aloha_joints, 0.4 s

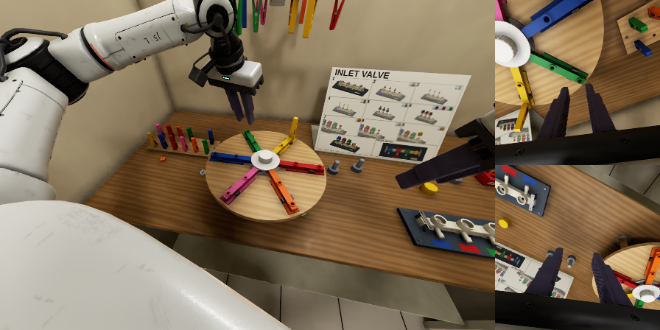R joints 135 44 -106 118 107 -77 37, 433 -138 234, 36 10 -93, -55 83 -12, 50. L joints 105 53 -86 102 -93 89 -134, 537 256 184, 35 -2 -94, 5 100 -1, 28. Torso joints 324. Base. Head 28 46. Camera 141 38 444, 61 33 -72, 47 -88 0
[1.829, 0.917, -1.499, 1.774, -1.617, 1.556, -2.334, 0.22, 2.357, 0.759, -1.849, 2.062, 1.876, -1.351, 0.645, 0.39, 0.324, 0.000, 0.000, 0.000, 0.489, 0.801]

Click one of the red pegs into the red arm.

[1.801, 1.130, -1.525, 1.710, -1.569, 1.639, -2.467, 0.22, 2.357, 0.759, -1.849, 2.062, 1.875, -1.351, 0.646, 0.39, 0.324, 0.000, 0.000, 0.000, 0.489, 0.802]
